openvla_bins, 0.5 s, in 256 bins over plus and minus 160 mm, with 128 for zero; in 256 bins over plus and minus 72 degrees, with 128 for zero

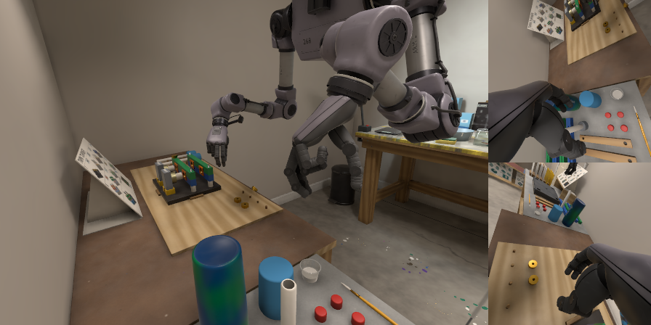R -83 -7 934, 5 95 32, -14 32 -94, 41, tips 15 19 124, 23 75 126, 5 75 126, -11 40 66, -27 38 59. L 141 37 388, 21 98 -3, 85 -20 -49, 65, tips 15 -7 125, 24 -86 125, 5 -87 125, -11 -40 66, -27 -37 60. Base. Camera 466, -5 -95 -32

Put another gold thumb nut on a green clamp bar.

128 128 128 128 128 128 109 128 128 128 128 128 128 128 128 128 128 128 128 128 128 128 128 128 128 128 128 128 172 128 128 128 128 128 128 128 128 128 128 128 128 128 128 128 110 180 128
